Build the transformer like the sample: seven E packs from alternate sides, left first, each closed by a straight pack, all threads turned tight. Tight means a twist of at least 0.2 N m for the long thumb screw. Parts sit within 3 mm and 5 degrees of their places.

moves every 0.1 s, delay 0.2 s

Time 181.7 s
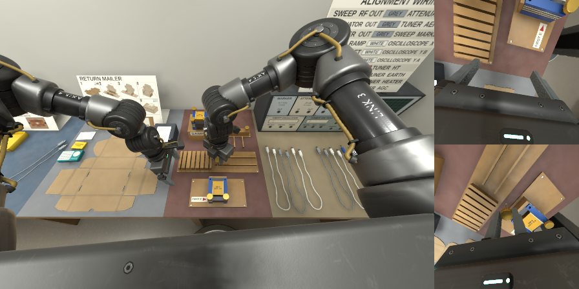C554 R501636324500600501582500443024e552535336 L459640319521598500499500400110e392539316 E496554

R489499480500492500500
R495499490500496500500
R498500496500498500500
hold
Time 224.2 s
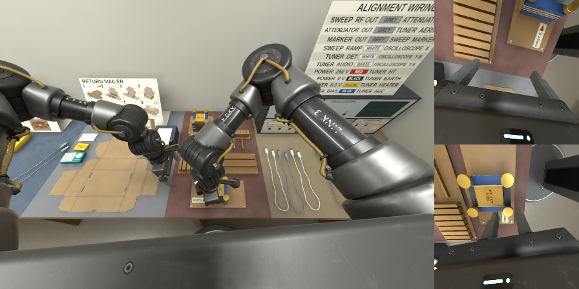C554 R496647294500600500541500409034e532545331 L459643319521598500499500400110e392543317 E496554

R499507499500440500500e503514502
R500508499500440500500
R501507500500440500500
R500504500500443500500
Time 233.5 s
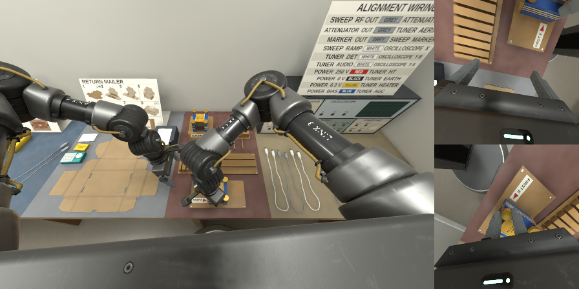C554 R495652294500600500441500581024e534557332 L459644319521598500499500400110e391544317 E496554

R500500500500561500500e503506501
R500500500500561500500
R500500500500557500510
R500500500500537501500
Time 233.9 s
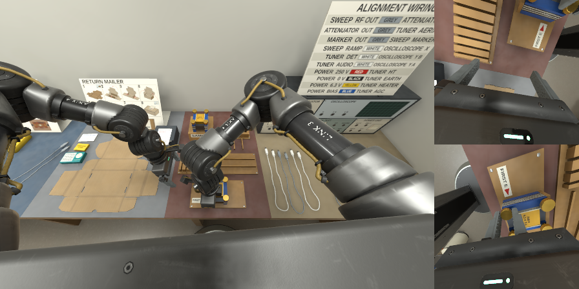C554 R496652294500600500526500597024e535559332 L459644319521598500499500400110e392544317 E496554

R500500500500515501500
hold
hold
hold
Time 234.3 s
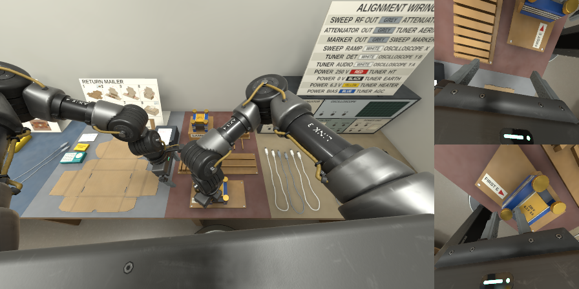C554 R495652294499600501556500583034e536561332 L459644319521598500499500400110e392544317 E496554

hold
R500500500500475499500e497494500
R500500500500450499500
R500500500500439500500
R500500499500439500500
R500500500500439500500e497491500
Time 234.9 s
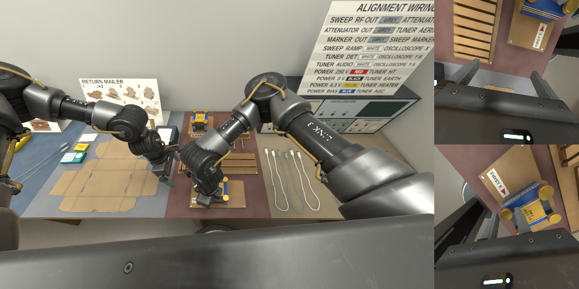C554 R496652294500600500513500599034e535559332 L459644319521598500499500400110e392544317 E496554

R500500500500439500500
R500499500500440500500
R500500500500438500500
R500500500500439500500e496491499
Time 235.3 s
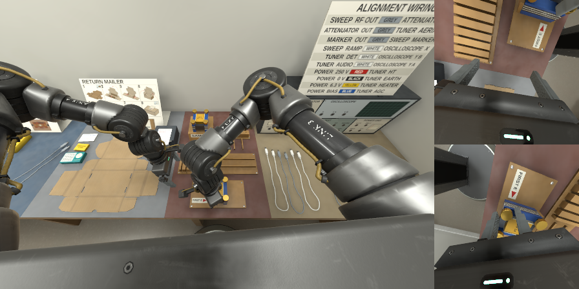C554 R495652294500600500431500573034e534555332 L459644319521598500499500400110e392544317 E496554

R501500500500439500500
R500499500500439500500
R500500500500439500500e495490499
R500500500500439501500e500500500 Le499500500
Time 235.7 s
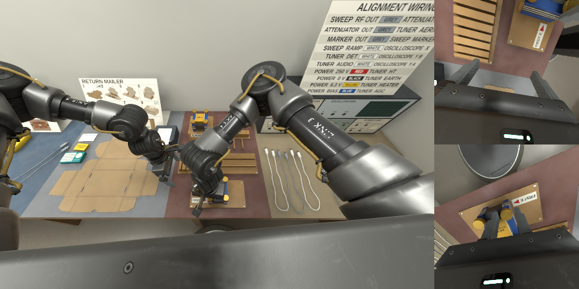C554 R496652294500600500400500491034e532552331 L459644319521598500499500400110e392544317 E496554

R500500500500439501500e503506501 Le499501500
R501500500500439500500 Le503497501
R500499500501439500500
R500500499500439500500
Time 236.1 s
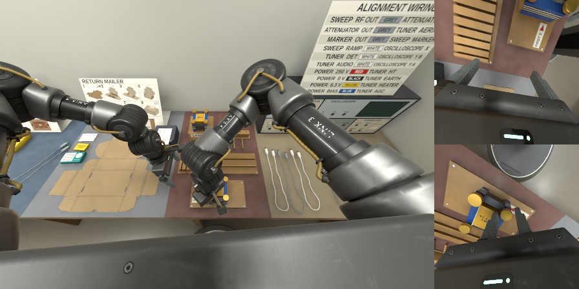C554 R495652294500600500444500417034e532551331 L459644319521598500499500400110e392544317 E496554

R500500499500439500500e504506501 Le501500500
R500500500500439500500
R500500500500439500500
R500500501500440500500
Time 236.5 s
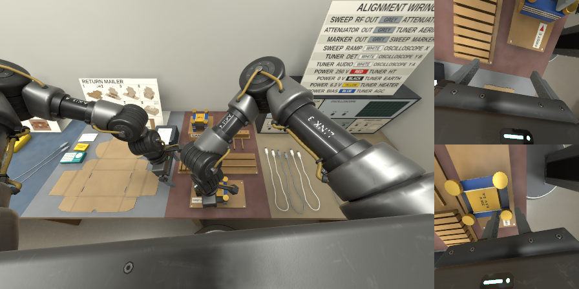C554 R496652294500600500530500405034e532552332 L459644319521598500499500400110e392543317 E496554

R500500500500440500500e503504501 Le500500500
R500500500500439500500
R501500500500439500500
R501499500500439500500
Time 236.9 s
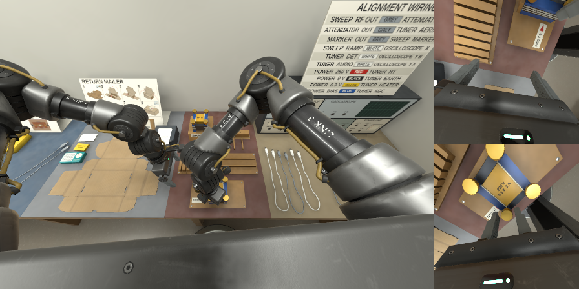C554 R496652294500600500593500463034e532552331 L459644319521598500499500400110e392543317 E496554

R500500499500443500479
R500500500500464500500
R500500500500491500500
R500499500500523500500
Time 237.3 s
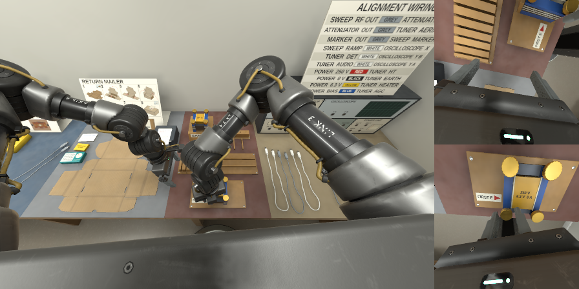C554 R496652294500600500590500544025e531549331 L459644319521598500499500400110e392543317 E496554

R500500500500548500500
R500500500500559500500
R500500501500561500500
R500500501500561500500
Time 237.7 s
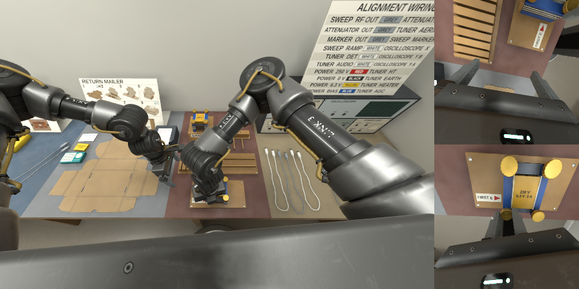C554 R495652294500600500600500505024e532552331 L459644319521598500499500400110e392543317 E496554

R500500501500561500500
R501500500500560500500
R501500500500562500500
R501500500500561500500
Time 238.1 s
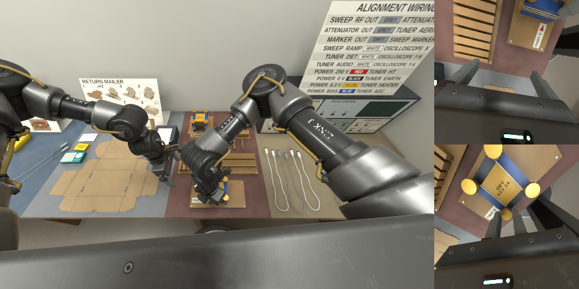C554 R495652294500600500566500425024e534556332 L459644319521598500499500400110e392543317 E496554

R501499500500561500500e501503500
R501500500500561500500
R501500500500560500500e498494500
R501500500500561500500
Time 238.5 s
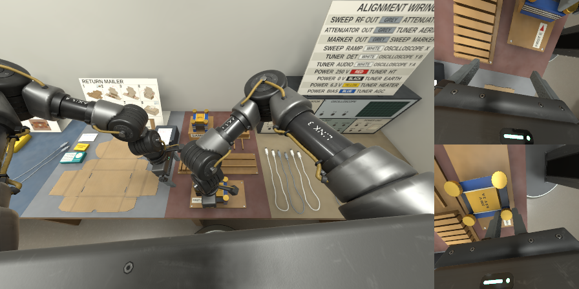C554 R495652294500600500483500401024e535558332 L459644319521598500499500400110e392543317 E496554

R501499499500561500500e499498500
R501499499500561500500
R501500499499561500500
R500500499499561500500e499496500
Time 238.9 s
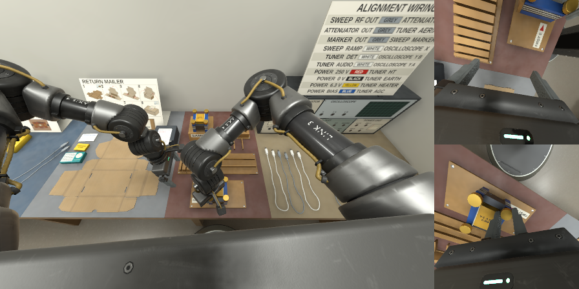C554 R496652294500600501413500451024e535558332 L459644319521598500499500400110e392543317 E496554

R500500499500560500500e497493500
R500500499500561500500
R500499499500561500500
R500500499500562501500e501503500
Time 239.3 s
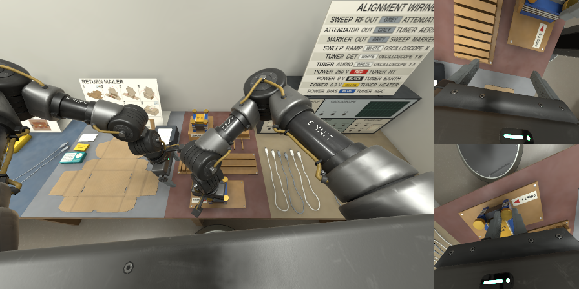C554 R495652294500600501407500537024e534558332 L459644319521598500499500400110e392543317 E496554

R500500499500562501500e498493500
R500499499500561500500e498494500
R500499500499561500500
R500499500499561500500e504505501
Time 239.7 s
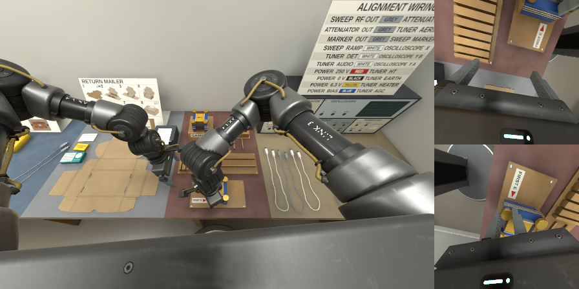C554 R495652294500600501471499596024e534557332 L459644319521598500499500400110e392543317 E496554

R500500500500557501510
R500500500500536500500
R500500500500515500500
R499499500
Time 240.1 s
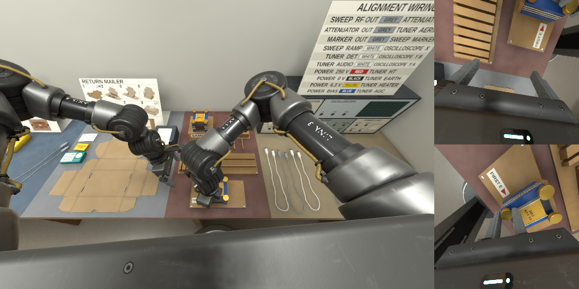C554 R496652294500600500551500586034e535560332 L459644319521598500499500400110e392543317 E496554

hold
hold
hold
hold
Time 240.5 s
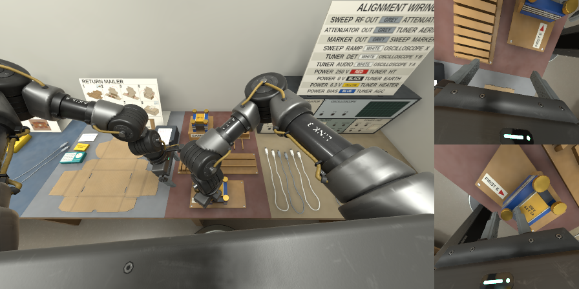C554 R495652294500600500556500583034e535560332 L459644319521598500499500400110e392543317 E496554

hold
R500500500500477500500
R500500500500453500500
R500500500500443500500e497491500
R500500499500443500500
R501500500500442500500
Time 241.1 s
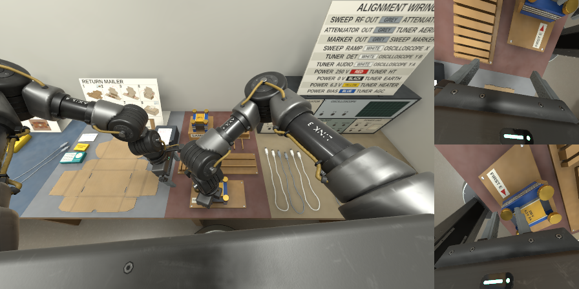C554 R495652294500600500516500599034e535558332 L459644319521598500499500400110e392543317 E496554

R501500500500442500500
R501500500500442500500e497492499
R500500500500443500500
R500500500501442500500
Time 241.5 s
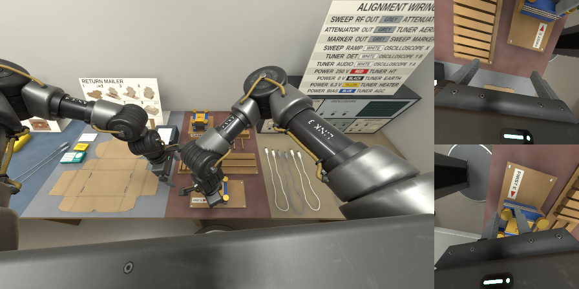C554 R496652294500600500437500577034e534555332 L459643319521598500499500400110e392543317 E496554

R500500499500442500500e495492498
R500499500500442500500
R500499500500442500500
R500499500500443500500e502504501 Le500499501
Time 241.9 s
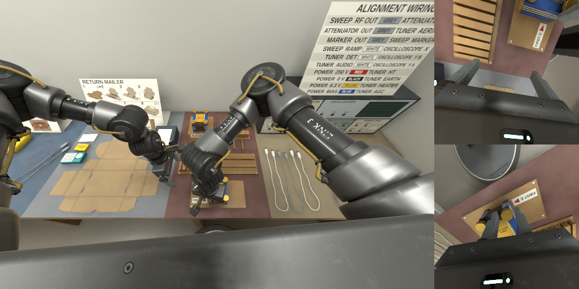C554 R496651294500600500400500503034e532550331 L459642319521598500499500400110e392542317 E496554

R500501500500443500500
R500501500500443500500
R500501500500447500479
R500499500500466500500
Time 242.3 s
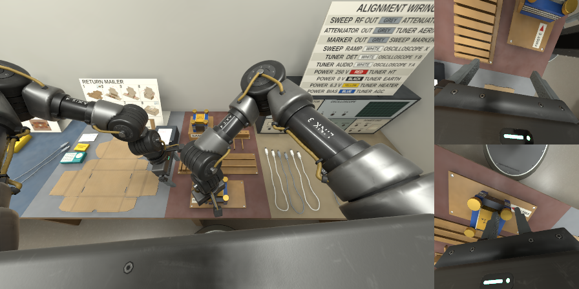C554 R495653294500600500431500428034e532553331 L459644319521598500499500400110e392544317 E496554

hold
hold
hold
R501500500500500500500
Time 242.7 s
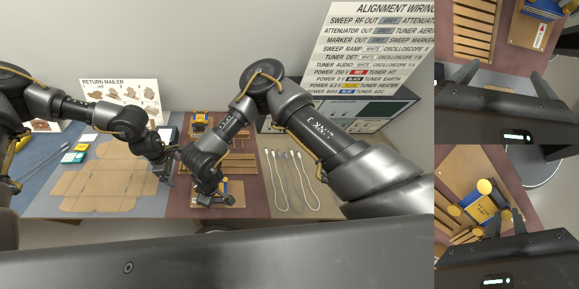C554 R495653294500600500465500406024e531551331 L459644319521598500499500400110e392544317 E496554

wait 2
R501500500500523500500
R501500500500545500500
R501500500500555500500
R500500500500555500500e502504501
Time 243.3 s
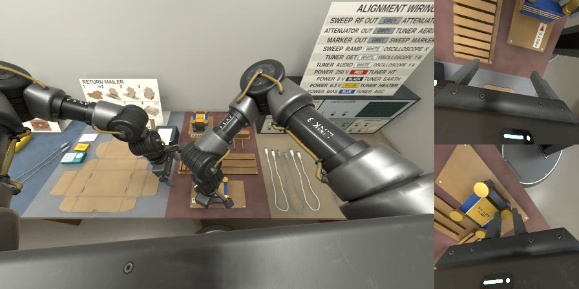C554 R496653294500600500437500422024e532553331 L459644319521598500499500400110e392544317 E496554

R500500500500556500500
R500500500500557500500
R500500500500557500500
R500500500500557500500
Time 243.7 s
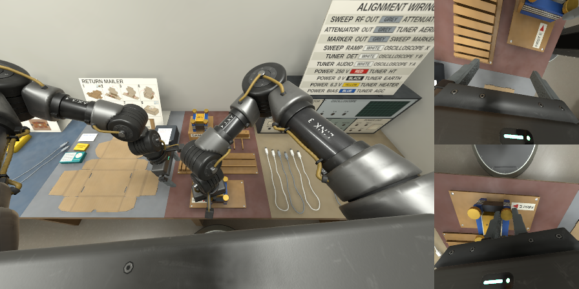C554 R496652294500600500400500491024e534555332 L459643319521598500499500400110e392543317 E496554

R500500499500556500500
R500500499500556500500e501504500
R500500500500556500500
R500500500500556500500e499497500
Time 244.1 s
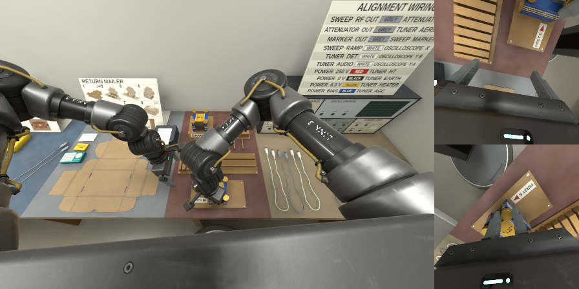C554 R495652294500600500426500567024e535558332 L459644319521598500499500400110e392543317 E496554

R500500500500556500500e497492500
R500500500500553500500
R500500500500534500500
R501500500500513500500
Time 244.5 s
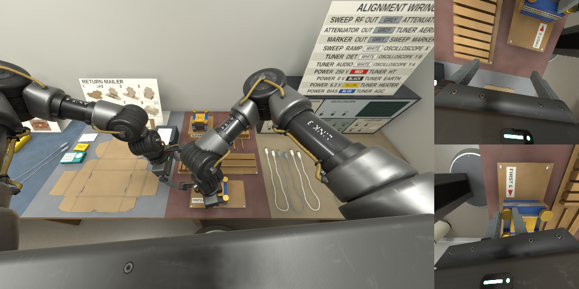C554 R495652294500600500496500600024e534557332 L459644319521598500499500400110e392543317 E496554

hold
hold
R500500500500500500510
hold
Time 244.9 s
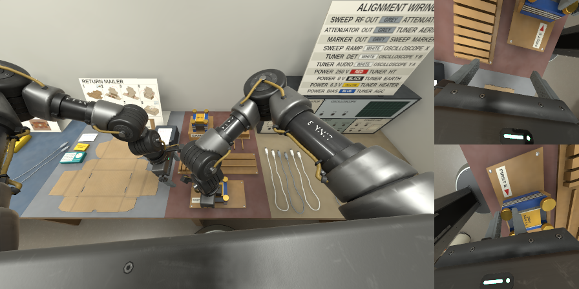C554 R496652294500600500507500600024e535557332 L459644319521598500499500400110e392543317 E496554

hold
hold
R500499500500497500500
R500494500500480500500
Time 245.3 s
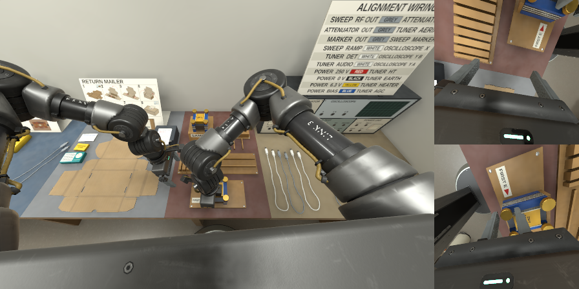C554 R495652294500600500507500600034e534558332 L459644319521598500499500400110e392543317 E496554

R501488500500461500500
R502487499500449500500e498481500
R503490499500445500500e498483500
R504493500500442500500e501486501
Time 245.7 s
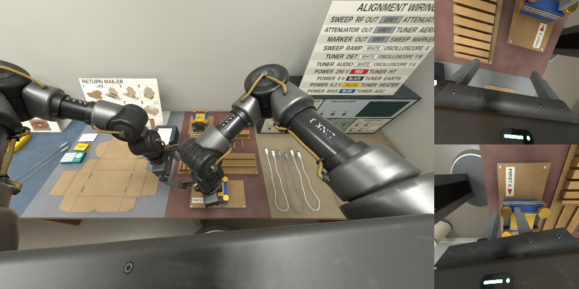C554 R496648294500600500460500592034e534552332 L459643319521598500499500400110e392543317 E496554

R506495500500442500500
R509498500500442500500
R510499500500442500500
R511499500500443500500
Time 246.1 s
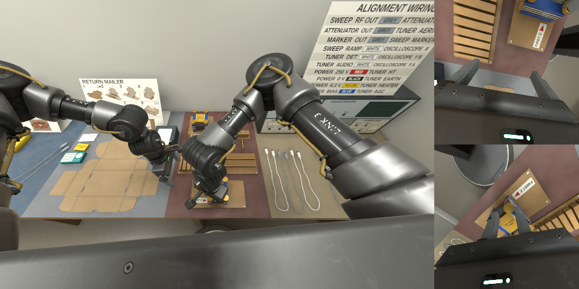C554 R498647294500600500405500530034e535548333 L459644319521598500499500400110e392544317 E496554

R512499500501442500500
R513500500501443500500e506494502
R513500500500443500500e507494502
R513500500500443500500
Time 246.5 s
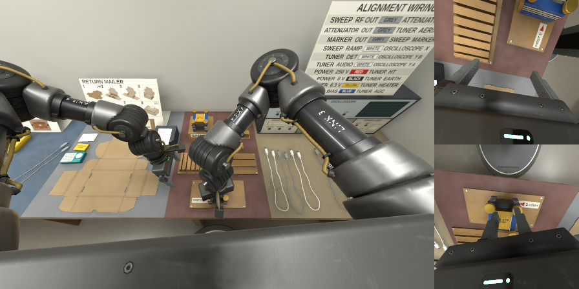C554 R503646294500600501414500449034e538546333 L459644319521598500499500400110e392544317 E496554

R512500500500442500500
R511501500500442500500
R509502500500443500500
R508503499500443500500e504500501
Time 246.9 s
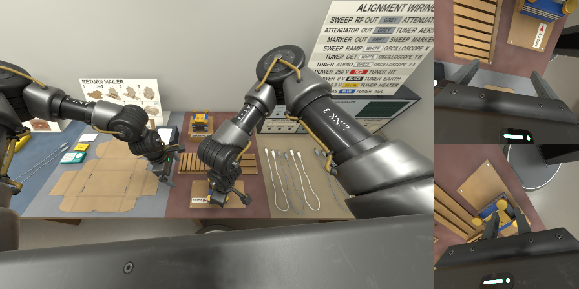C554 R508646294499600500481500402034e541546334 L459644319521598500499500400110e392544317 E496554

R506503500501442500500
R504504500501443500500
R503506500500443499500
R502508500500442499500e499505500
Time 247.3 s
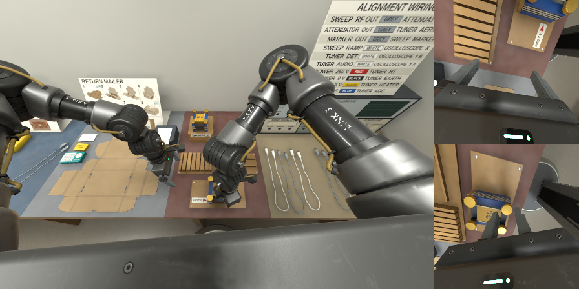C554 R511648294499600501560501420034e543546335 L459643319521598500499500400110e392543317 E496554

R501508500500442500500
R500507500500442500500
R500505500500444500500
R500503500500446500500
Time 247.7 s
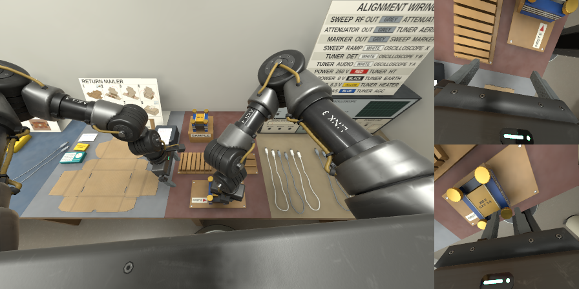C554 R511651294500600500600500492034e543549335 L459644319521598500499500400110e392543317 E496554

R500501500500454500479e497497500
R500500499500472500500
R500500500500494500500
R500500500500523500500
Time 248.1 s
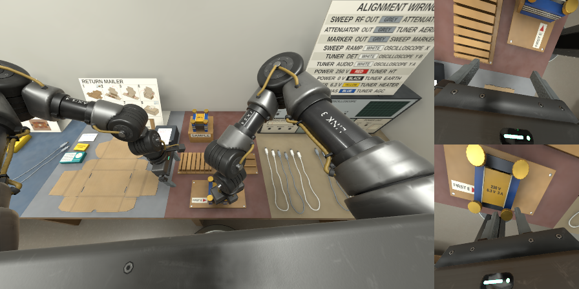C554 R511652294500600500585500553034e542549335 L459644319521598500499500400110e392543317 E496554

R500500500500547500500
R500500500500558500500
R500500500500561500500
R500500500500562500500e500500501
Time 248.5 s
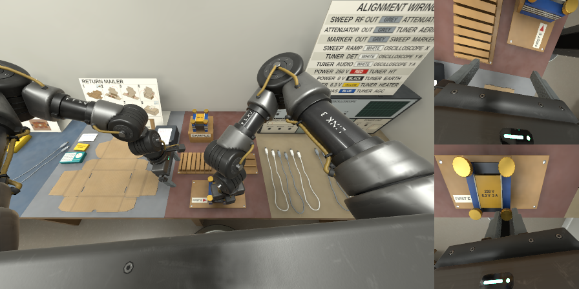C554 R511652294500600500600500501024e543550335 L459644319521598500499500400110e392543317 E496554

R500500500500561500500
R500500500500560500500
R500500500500560500500
R500500500500561501500e502501501
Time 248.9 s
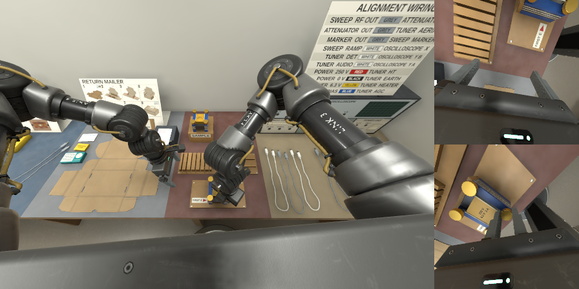C554 R511652294500600500563500423024e543551335 L459644319521598500499500400110e392544317 E496554

R500500500500561501500
R500500500500561500500
R500500500500561500500
R500500500500561500500e500500501
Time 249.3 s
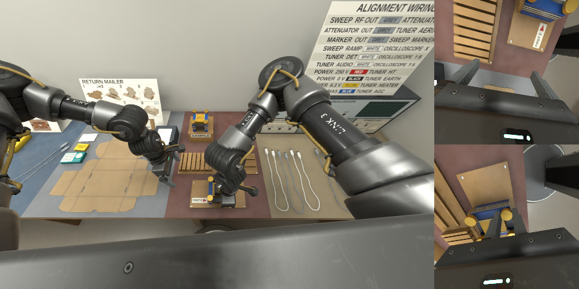C554 R511652294500600500479500402024e544552335 L459644319521598500499500400110e392544317 E496554

R500500500500561500500
R500500500500561500500
R500500500500560500500e501501501
R500500500500561500500
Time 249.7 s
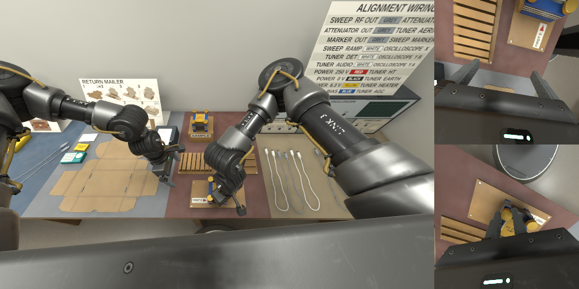C554 R512652294500600500411500455024e544553335 L459644319521598500499500400110e392544317 E496554

R500500500500561501500
R500500500500561501500e502501500
R500500500500561500500
R500500500500561500500
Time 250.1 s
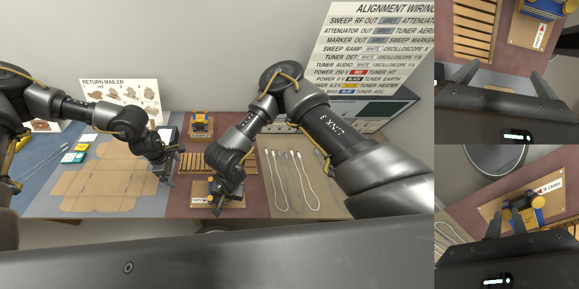C554 R512653294500600500409500541024e545555335 L459645319521598500499500400110e392544317 E496554

R500500500500561500500e501502501
R500500500500561501500
R500500500500561501500
R500500500500561500500e500501500
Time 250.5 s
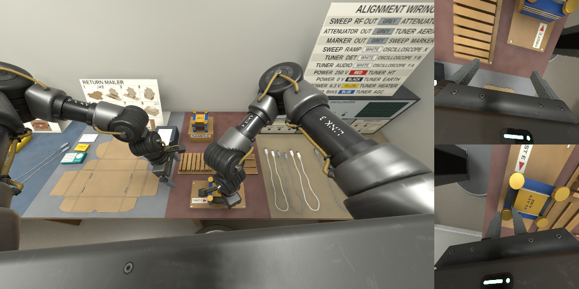C554 R512652294500600500475500597024e545554335 L459644319521598500499500400110e392544317 E496554

R500500500500557500510
R500500500500537500500
R500500500500514500500
hold
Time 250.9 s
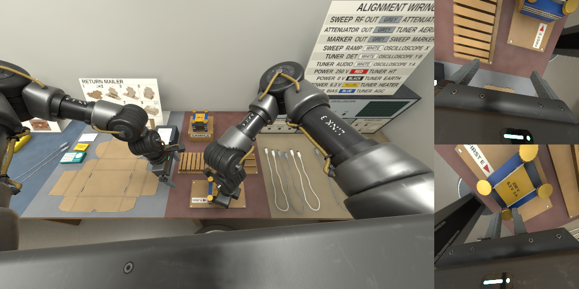C554 R511652294500600500548500588034e545555335 L459644319521598500499500400110e392543317 E496554

hold
R500499499500500500500
hold
R500500500
hold
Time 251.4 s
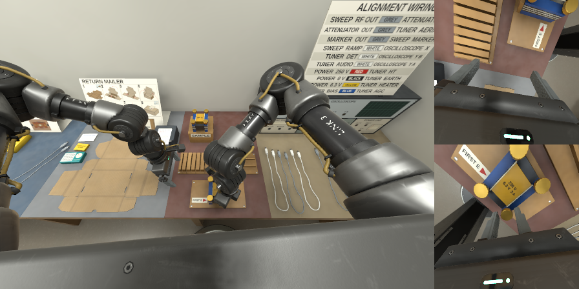C554 R511652294500600500550500587034e545555335 L459644319521598500499500400110e392543317 E496554

hold
R500500500500475500500
R500500500500451500500e499497500
R500500500500441500500
R500500500500439500500
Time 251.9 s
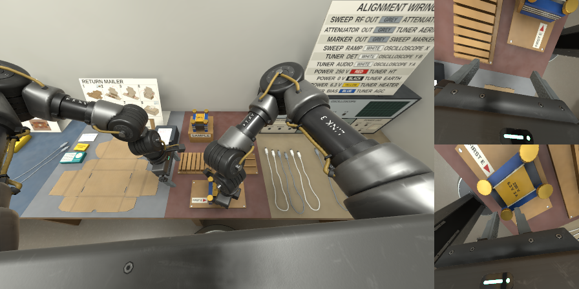C554 R511652294500600500518500598034e545555335 L459644319521598500499500400110e392544317 E496554

R500500500500439500500
R500499500500439500500e498495500
R500500500500439500500
R500500499500440500500
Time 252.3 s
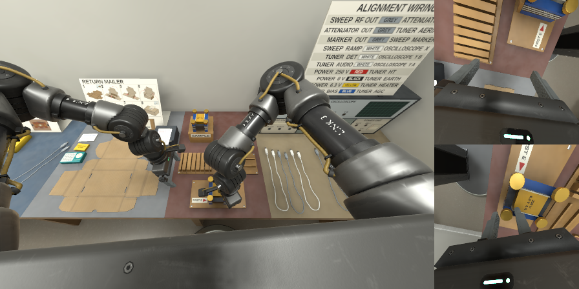C554 R511652294500600500434500575034e545554335 L459644319521598500499500400110e392543317 E496554

R500500499500439500500
R500500500500440500500e498496500
R500500500500439500500
R500499500500439500500
